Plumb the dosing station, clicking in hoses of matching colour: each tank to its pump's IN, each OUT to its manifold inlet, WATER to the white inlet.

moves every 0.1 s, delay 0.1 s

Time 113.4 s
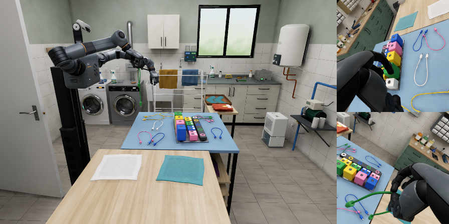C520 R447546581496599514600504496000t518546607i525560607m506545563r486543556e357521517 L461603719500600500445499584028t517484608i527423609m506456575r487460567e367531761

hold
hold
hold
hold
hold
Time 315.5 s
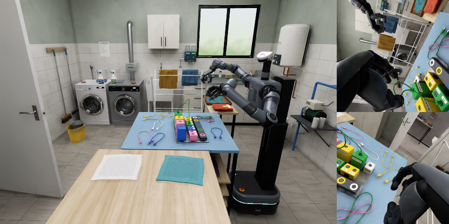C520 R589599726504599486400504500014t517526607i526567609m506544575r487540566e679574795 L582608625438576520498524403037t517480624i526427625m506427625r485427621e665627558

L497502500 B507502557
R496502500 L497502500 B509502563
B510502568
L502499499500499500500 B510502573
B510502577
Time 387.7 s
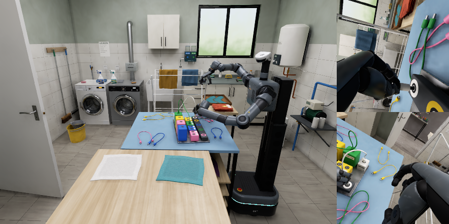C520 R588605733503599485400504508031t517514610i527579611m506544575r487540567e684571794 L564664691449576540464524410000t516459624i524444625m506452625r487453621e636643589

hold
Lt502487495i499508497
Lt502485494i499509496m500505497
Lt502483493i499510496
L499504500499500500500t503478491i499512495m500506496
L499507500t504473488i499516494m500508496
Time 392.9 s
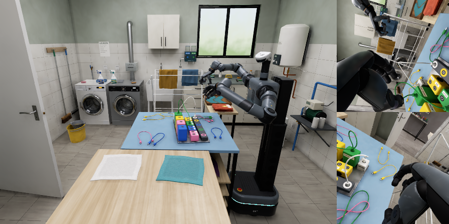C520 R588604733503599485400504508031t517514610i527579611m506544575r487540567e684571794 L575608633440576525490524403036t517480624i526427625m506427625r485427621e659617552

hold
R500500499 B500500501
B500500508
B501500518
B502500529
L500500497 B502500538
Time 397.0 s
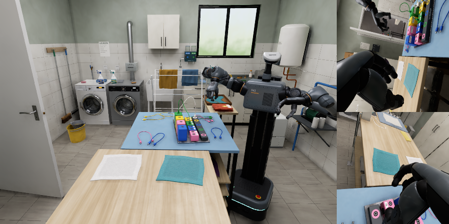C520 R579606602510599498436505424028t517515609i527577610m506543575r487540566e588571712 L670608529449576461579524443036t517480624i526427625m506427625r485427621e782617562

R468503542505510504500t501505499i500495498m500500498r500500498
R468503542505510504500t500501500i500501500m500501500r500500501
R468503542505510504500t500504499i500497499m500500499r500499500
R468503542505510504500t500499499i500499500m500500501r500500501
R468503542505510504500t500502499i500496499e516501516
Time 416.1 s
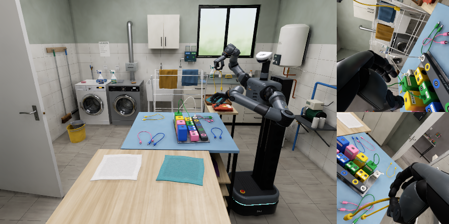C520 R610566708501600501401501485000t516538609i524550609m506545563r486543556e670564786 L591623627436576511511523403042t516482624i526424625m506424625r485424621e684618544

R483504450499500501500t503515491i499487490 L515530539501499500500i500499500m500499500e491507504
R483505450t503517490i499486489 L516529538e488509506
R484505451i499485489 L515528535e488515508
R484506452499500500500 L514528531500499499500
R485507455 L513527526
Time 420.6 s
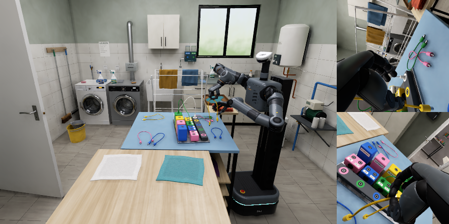C520 R591618648500600500401500486000t516538609i524550610m506545563r486543556e621566745 L604649657436576510514524404044t516484624i526423625m506422625r485422621e676633552

hold
hold
hold
hold
hold
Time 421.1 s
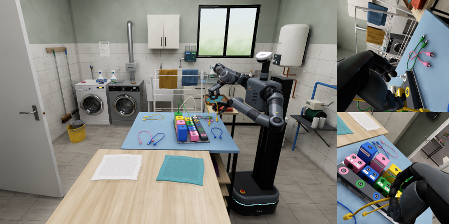C520 R591618648500600500401500486000t516538609i524550610m506545563r486543556e621566745 L604649657436576510514524404044t516484624i526423625m506422625r485422621e676633552

hold
hold
hold
hold
hold
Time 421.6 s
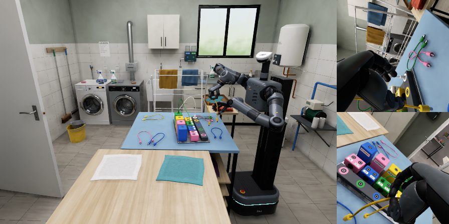C520 R591618648500600500401500486000t516538609i524550610m506545563r486543556e621566745 L604649657436576510514524404044t516484624i526423625m506422625r485422621e676633552

hold
hold
hold
hold
hold
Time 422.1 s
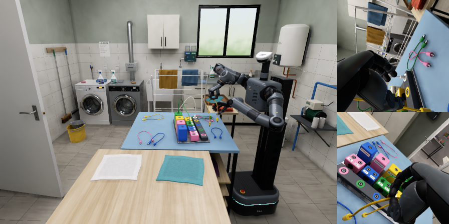C520 R591618648500600500401500486000t516538609i524550610m506545563r486543556e621566745 L604649657436576510514524404044t516484624i526423625m506422625r485422621e676633552

hold
hold
hold
hold
hold
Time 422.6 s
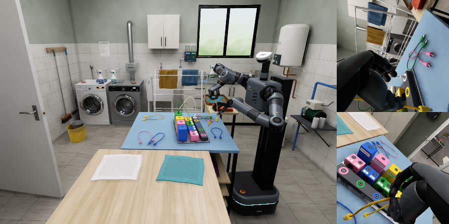C520 R591618648500600500401500486000t516538609i524550610m506545563r486543556e621566745 L604649657436576510514524404044t516484624i526423625m506422625r485422621e676633552

hold
hold
hold
hold
hold
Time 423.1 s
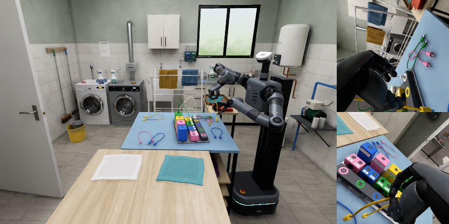C520 R591618648500600500401500486000t516538609i524550610m506545563r486543556e621566745 L604649657436576510514524404044t516484624i526423625m506422625r485422621e676633552

hold
hold
hold
hold
hold
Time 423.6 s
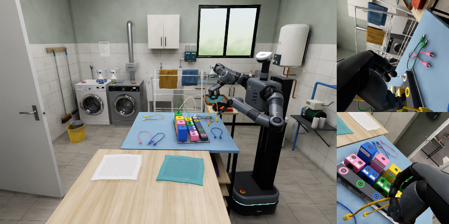C520 R591618648500600500401500486000t516538609i524550610m506545563r486543556e621566745 L604649657436576510514524404044t516484624i526423625m506422625r485422621e676633552

hold
hold
hold
hold
hold
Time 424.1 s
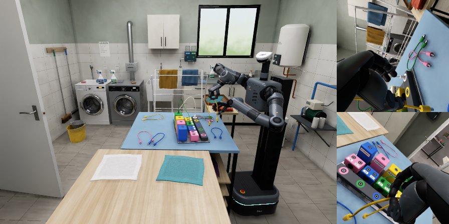C520 R591618648500600500401500486000t516538609i524550610m506545563r486543556e621566745 L604649657436576510514524404044t516484624i526423625m506422625r485422621e676633552

hold
hold
hold
hold
hold
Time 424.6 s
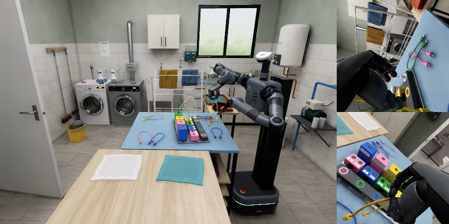C520 R591618648500600500401500486000t516538609i524550610m506545563r486543556e621566745 L604649657436576510514524404044t516483624i526423625m506422625r485422621e676633552

hold
hold
hold
hold
hold
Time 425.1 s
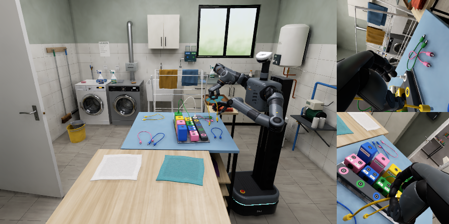C520 R591618648500600500401500486000t516538609i524550610m506545563r486543556e621566745 L604649657436576510514524404044t516483624i526423625m506422625r485422621e676633552

hold
hold
hold
hold
hold
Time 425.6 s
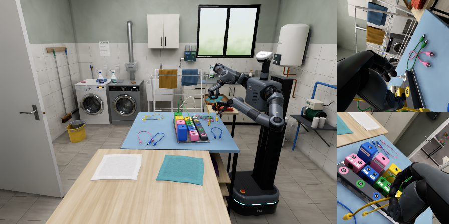C520 R591618648500600500401500486000t516538609i524550610m506545563r486543556e621566745 L604649657436576510514524404044t516484624i526423625m506422625r485422621e676633552

hold
hold
hold
hold
hold
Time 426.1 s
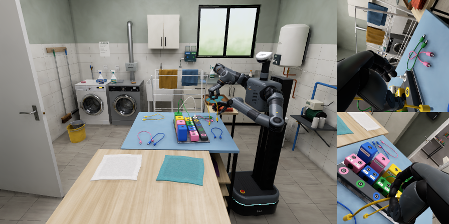C520 R591618648500600500401500486000t516538609i524550610m506545563r486543556e621566745 L604649657436576510514524404044t516484624i526423625m506422625r485422621e676633552

hold
hold
hold
hold
hold
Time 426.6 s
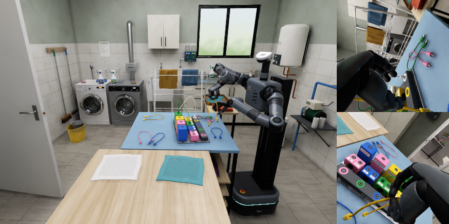C520 R591618648500600500401500486000t516538609i524550610m506545563r486543556e621566745 L604649657436576510514524404044t516484624i526423625m506422625r485422621e676633552

hold
hold
hold
L500503500500499501500
L497516500499493504500e512524511
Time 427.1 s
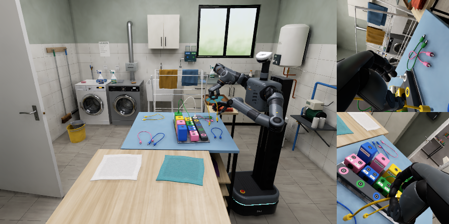C520 R591618648500600500401500486000t516538609i524550610m506545563r486543556e621566745 L604649656436576510514524404044t516483624i526423625m506422625r485422621e676633552

L494529500498486508500e526549525
L493534499497483509500e538558537
L492533498497483509500e544553543
L489526496498487507500e540541541
L486519493498491505500t500497500i500503500m500503500r500503500e538535545
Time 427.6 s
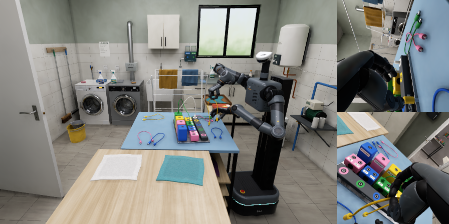C520 R591618648500600500401500486000t516538609i524550610m506545563r486543556e621566745 L600664655426567490534524409044t516484624i526423625m506422625r485422621e690655566

L483512489499495502500t501496500i500502500m500501500r500504500e526523537
L483506488t501489498i500505499m500503499r501506500e510510520
L487502491t500496500i500504500m500505500r500504500
L491500495t500497500i500504500r500505500
L495499498i500503501m500504501
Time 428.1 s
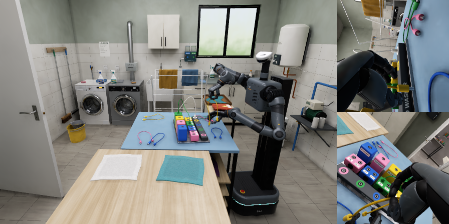C520 R591618648500600500401500486000t516538609i524550610m506545563r486543556e621566745 L592668651425565485539524411033t517476623i526427624m506426624r485428621e700665581

Lt500496500i500502500m500501500r500504500
Lt501485497i499508499m500504499r500501500
Lt500498499i500503499m500502499r500502500
Lt500504500i500499500m500501500r500499500
Lt499508502i500497501
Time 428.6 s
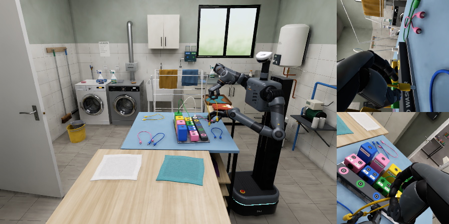C520 R591618648500600500401500486000t516538609i524550610m506545563r486543556e621566745 L591668650425565485539524411020t517469622i525434624m506432624r486432621e699665580

hold
hold
hold
hold
hold
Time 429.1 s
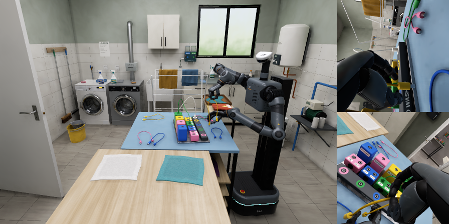C520 R591618648500600500401500486000t516538609i524550610m506545563r486543556e621566745 L591668650425565485539524411028t517476624i526431625m506431625r485431621e699665580

hold
L501500499t500499500i500501500m500501500r500501500
L501500498t500495500i500504500m500503500r500503500
Lt500493500i499506500m500505500r500505500
Li499506500m500505500r500505500
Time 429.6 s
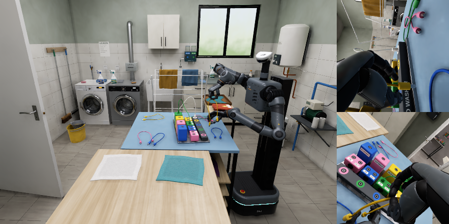C520 R591618648500600500401500486000t516538609i524550610m506545563r486543556e621566745 L591668650425565485539524411023t517473624i525433625m506433625r486433621e699664580

Lt500494500i499506500m500505500r500505500
Lt500495500i499506500m500505500r500505500
Lt500495500i499506500m500505500r500505500
Lt500494500i499507500m500505500r500506500
Lt500494500i499507500m500505500r500506500
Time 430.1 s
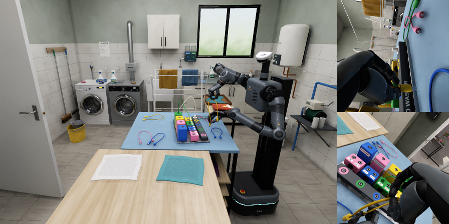C520 R591618648500600500401500486000t516538609i524550610m506545563r486543556e621566745 L591668650425565485539524411006t517465624i524443625m506441625r486441621e699664580

Lt500494500i499507499m500505500r501506500
Lt500493499i500504499m500506500r501506500
Lt500491499i500502499m500506500r501506500
Lt501495498m500507499r500506500
Lt501493498i500503499m500503498
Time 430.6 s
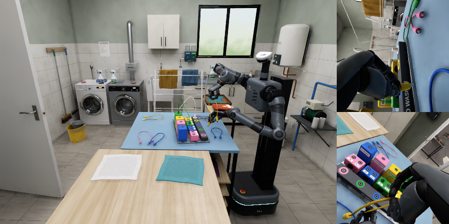C520 R591618648500600500401500486000t516538609i524550610m506545563r486543556e621566745 L591668650425565485539524411000t516461625i524447625m506446626r487450621e699664580

Lt502486495i499508497m500505497
Lt503478493i499512496m500506497
Lt503475491i499513495m500508496
Lt503482494i499509497m500506497
Lt503482493
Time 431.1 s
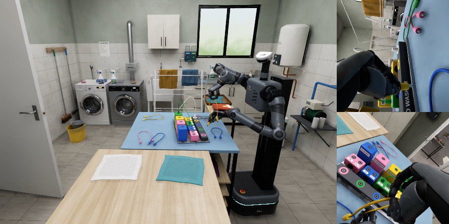C520 R591618648500600500401500486000t516538609i524550610m506545563r486543556e621566745 L591668650425565485539524411000t516459625i524450625m506447625r487453621e699664580

Lt503481493i499510496
Lt503480493i499511496m500507497
Lt503478492
Li499512495
Lt504476491i499512495m500508496
